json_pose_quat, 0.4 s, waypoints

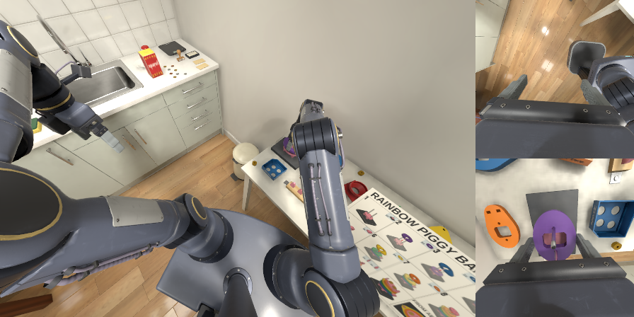R 611 -62 95, 0 0 -100, -89 46 0, 84. L 150 470 411, 0 0 -100, 0 -100 0, 110. Base. Camera 37 27 750, 49 19 -85, 37 -93 0
{"right": {"position": [0.611, -0.062, 0.095], "rotation": [0.002, 0.518, -0.856, 0.000], "gripper": 0.084}, "left": {"position": [0.150, 0.470, 0.411], "rotation": [0.001, 1.000, 0.000, -0.001], "gripper": 0.110}, "base": [0.000, 0.000, 0.000]}

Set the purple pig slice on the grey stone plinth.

{"right": {"position": [0.611, -0.062, 0.081], "rotation": [0.001, 0.517, -0.856, 0.000], "gripper": 0.074}, "left": {"rotation": [0.000, 1.000, 0.000, 0.000]}}
